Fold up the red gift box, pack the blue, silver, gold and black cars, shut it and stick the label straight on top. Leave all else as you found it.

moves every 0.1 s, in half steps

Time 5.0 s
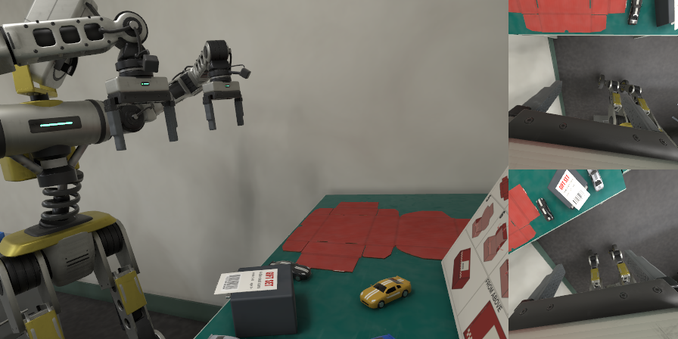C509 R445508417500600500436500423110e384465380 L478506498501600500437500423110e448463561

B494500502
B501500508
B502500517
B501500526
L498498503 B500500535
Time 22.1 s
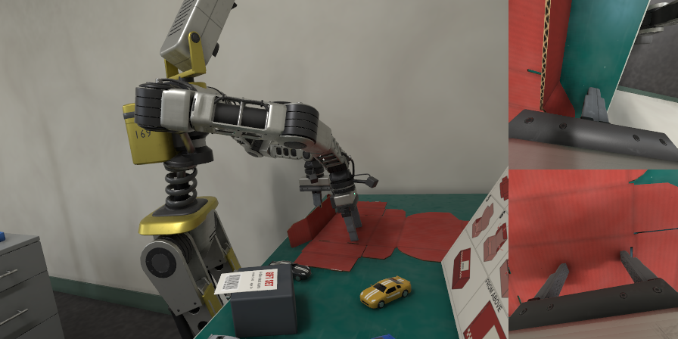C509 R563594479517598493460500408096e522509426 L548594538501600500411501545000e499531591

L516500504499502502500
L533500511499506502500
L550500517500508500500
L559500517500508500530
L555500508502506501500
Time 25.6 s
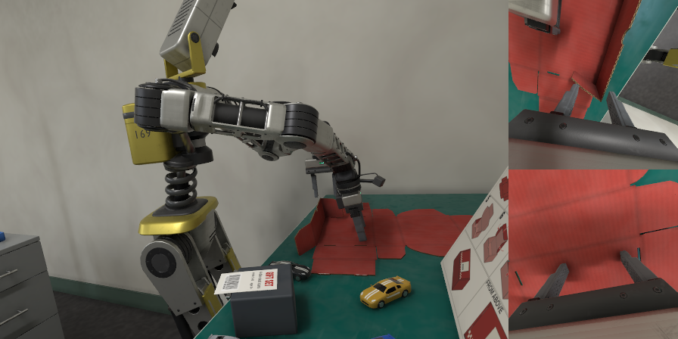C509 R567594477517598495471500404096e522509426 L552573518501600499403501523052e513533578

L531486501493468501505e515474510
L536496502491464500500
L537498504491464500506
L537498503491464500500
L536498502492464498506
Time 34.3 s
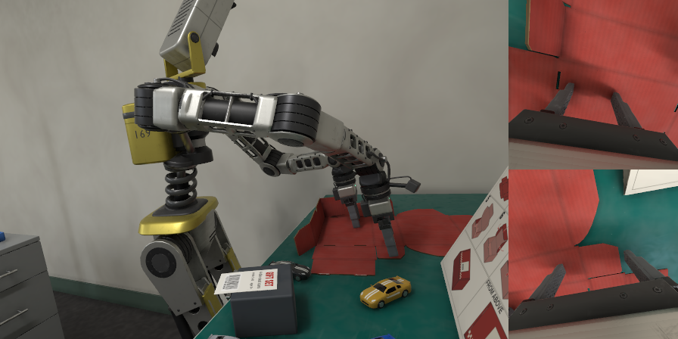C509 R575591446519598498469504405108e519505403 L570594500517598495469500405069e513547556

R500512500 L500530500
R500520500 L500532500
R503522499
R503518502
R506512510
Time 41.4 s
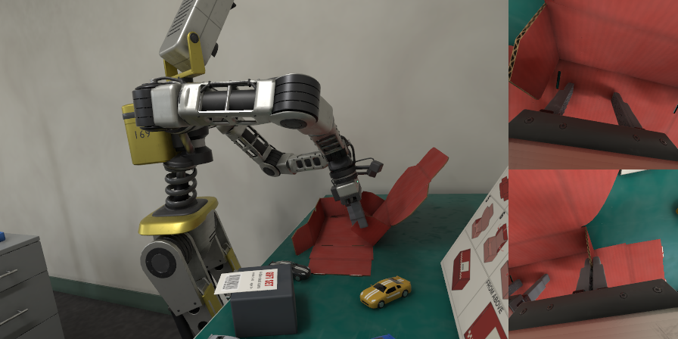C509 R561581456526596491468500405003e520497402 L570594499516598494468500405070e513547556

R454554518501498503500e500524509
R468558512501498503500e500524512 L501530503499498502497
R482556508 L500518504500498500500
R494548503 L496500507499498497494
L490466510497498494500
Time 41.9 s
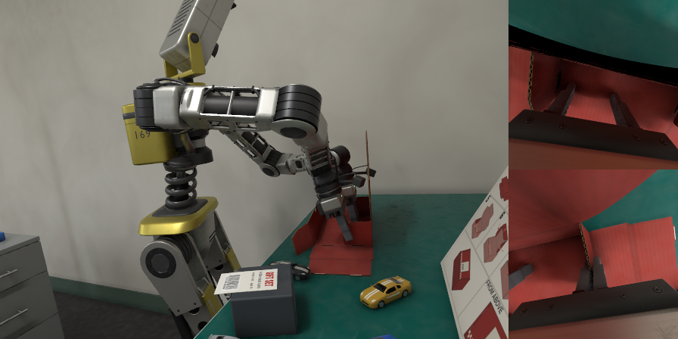C509 R553590460527596491468500405003e520502405 L569594500518598494469500405064e512547557

R506520497 L487428511495498488494
L486410513496500486500
L489414519497500489494
L502438542497500494500
R505516496 L515468568499500497494
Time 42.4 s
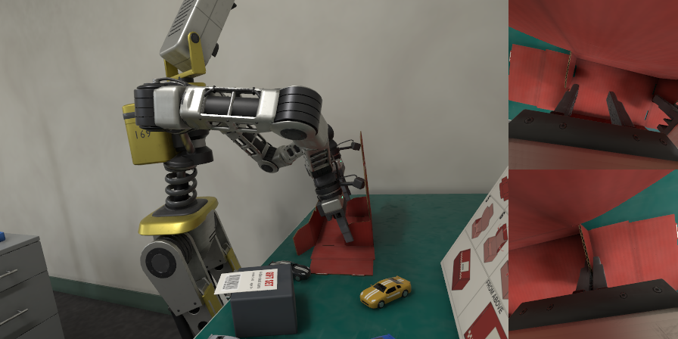C509 R553591460527596491469500405002e520502405 L566573506528596491470500405052e511544567

L523488586
L526498592501500503494
L529504596502500505500e482466557
L529508596502500505494
L528516593
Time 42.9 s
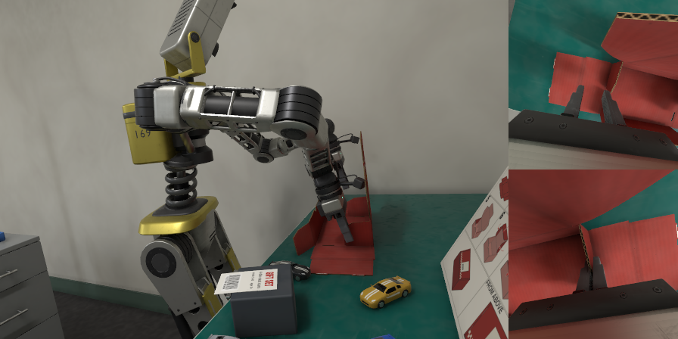C509 R553591460527596491469500405002e520502405 L573572532526596491469499405034e506536582

L527524591503500504494
L527530591503500506500
L527536588502500505494
L523550570501498503500
L515564547501500503494
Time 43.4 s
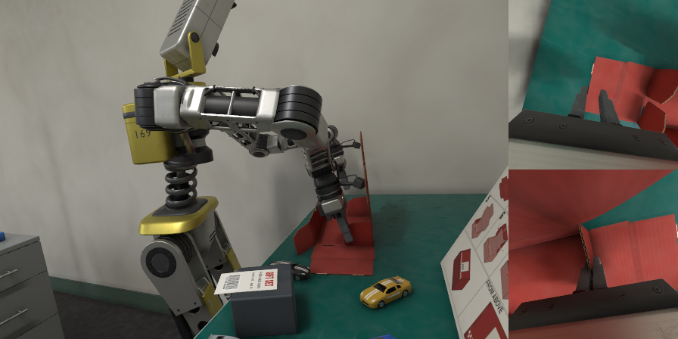C509 R553591460527596491469500405002e520502405 L580581555522597492470499405022e502532589

L507562524
L505550507502500501494
L503530499
L501510498500500500497
hold
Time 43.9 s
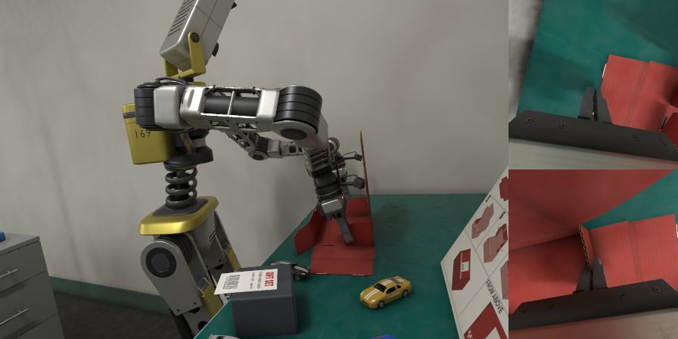C509 R553591460527596491469500405002e520502405 L580591558521597493469499405004e502534587

L502502501500500500497
hold
hold
hold
L503510499505500498500
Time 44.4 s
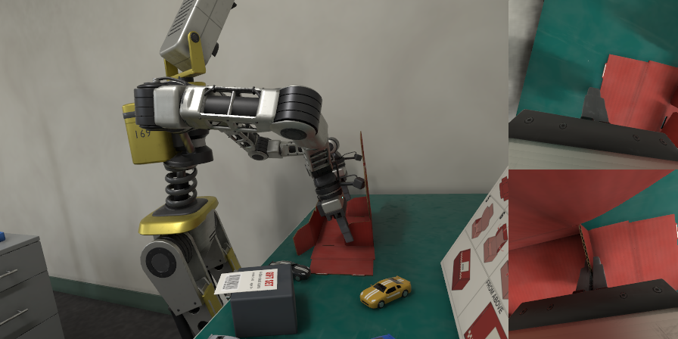C509 R553591460527596491469500405002e520502405 L580592558521597493469500405000e501534587

L504520500510502499500
L504522497
L502516497503500499500
L499510490
L495506484
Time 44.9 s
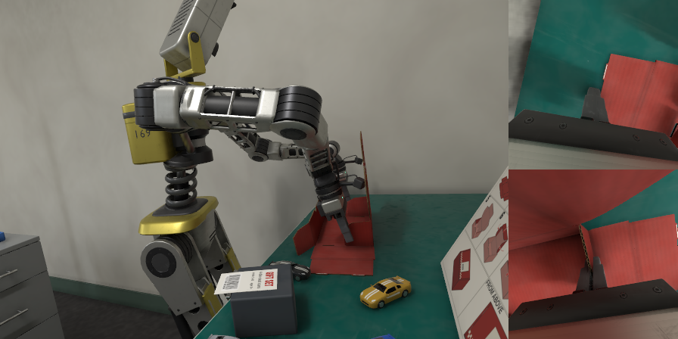C509 R553591460527596491469500405002e520502405 L581595558523597498469505405000e502535586

L495508481
L498506487
L497498485
L497490485
L498480483494502503500
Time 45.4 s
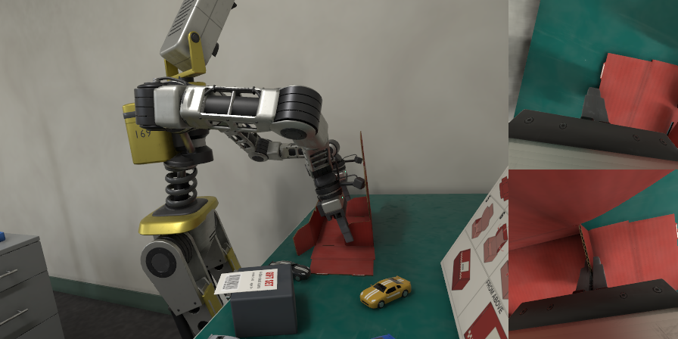C509 R553591460527596491469500405002e520502405 L580593557523597499469506405000e502535586

L497474480489502503500
L497472477481500505500
L496476475475500509500
L498486478481502505500
hold
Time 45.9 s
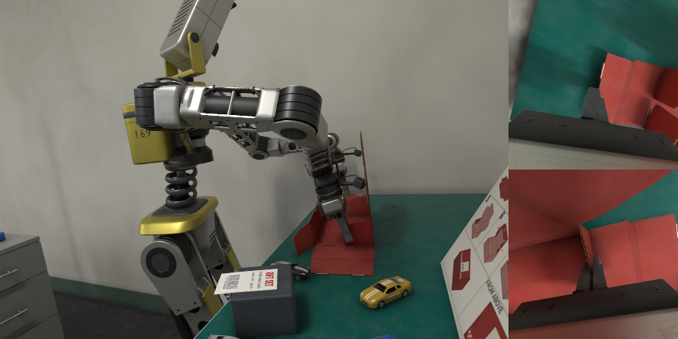C509 R553591460527596491469500405002e520502405 L579587555519597487469493405000e502533587

hold
hold
R504506497502500508490 L497496477480500507500
R504500497503500511500 L493486467466500511500
R501498503504500509500 L491482463461500513500
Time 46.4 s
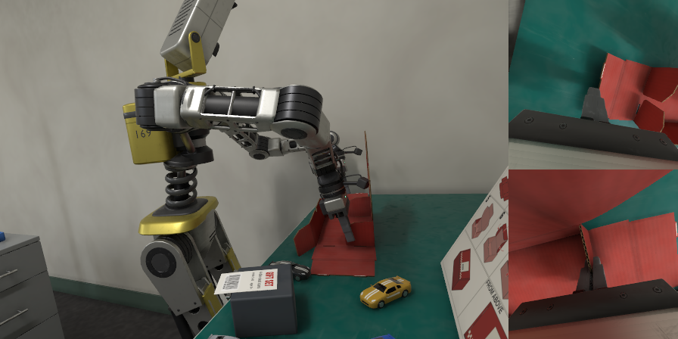C509 R554590459523597492467500405002e520502404 L579584552515595473470478407000e502533588

L491484458461502513500
L499496449464502512500
L509506448468500508500
L515520453480498503500
L518532464492498498500
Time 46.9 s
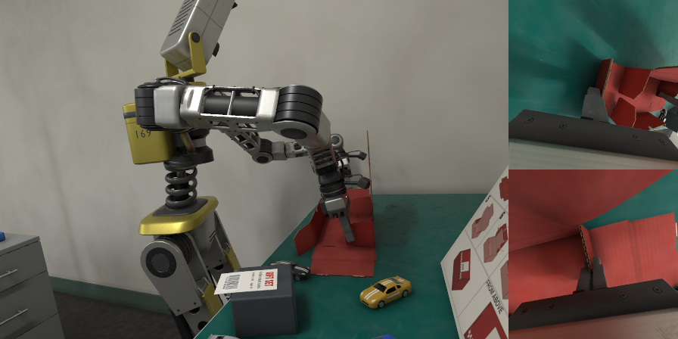C509 R554590458522597492466500406002e520502404 L580585541508586450473454416000e504537582

L521536466
L522538469497498498500
L514524471497498498500
L506484485498498495526
L500472491498498495500
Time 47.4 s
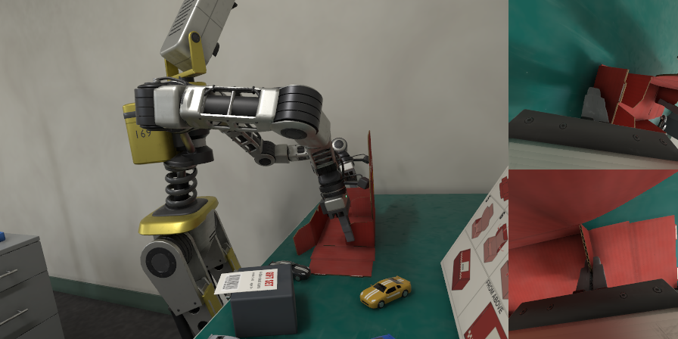C509 R554590458522597492466500406002e520502404 L583587536512585449472454416012e507539578

L502476497497498496540
L500476491
L495472484497498496512
L493472476
L491476470499498497511
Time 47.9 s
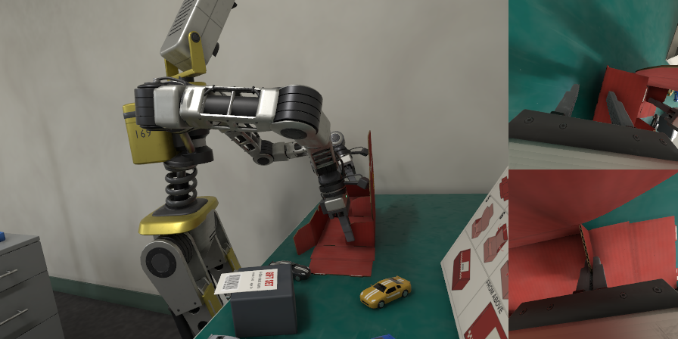C509 R554590459522597492467500406002e520502404 L582580533515584448472453416062e505538580

L490478465499498497500
L486482463499498497504
L478490461
L470496463500500500487
L465500460
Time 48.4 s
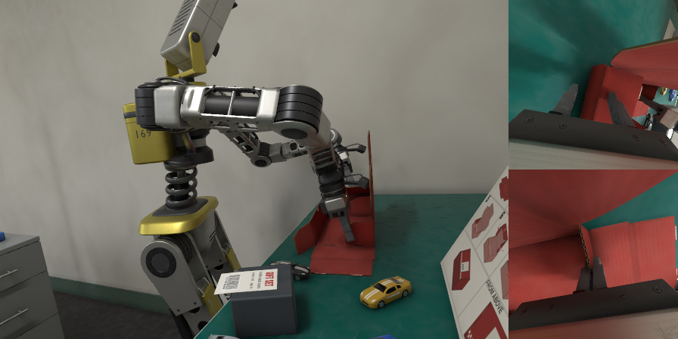C509 R554590459522597492468500405002e520502404 L577576523517584448473453416053e503540580

L463504459505500498486
L466508463516502495500
L467516473526502494497
L475524484530500491500
L480530491533500491500
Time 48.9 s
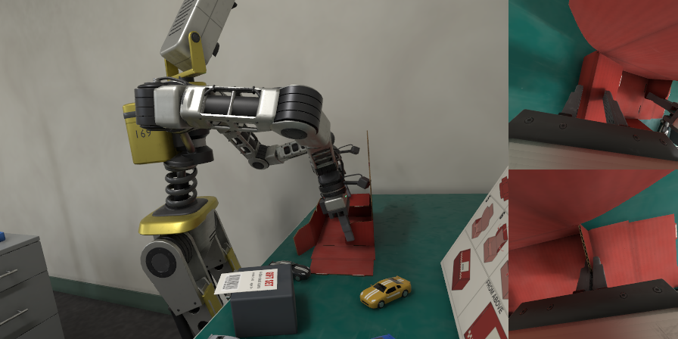C509 R554590459522597493468500405002e520502404 L569578515523591464470472409038e501542579

L488534498533500491500
L494536503532502492500
L501538503529502493500
L508540502528500495500
L511540501518500496500
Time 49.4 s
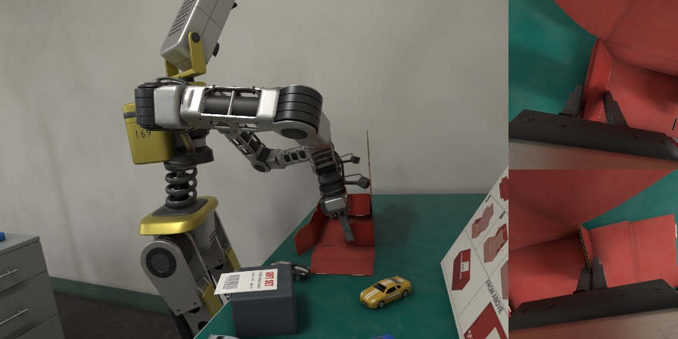C509 R554590459522597493468500405002e520502404 L569588514529595489468498405038e504544573

L510538503505500498490
L510530508
L510520510502500501479
L509514512
L508510507500500500490
